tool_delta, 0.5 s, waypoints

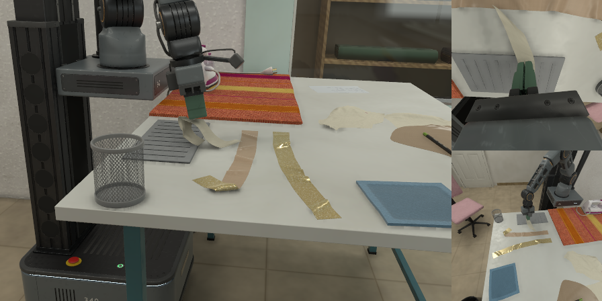R -54 233 898, 19 98 2, 10 0 -99, 1. Camera 1067, 1 33 94, 100 -3 0

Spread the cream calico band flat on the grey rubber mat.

R469461494493500539499
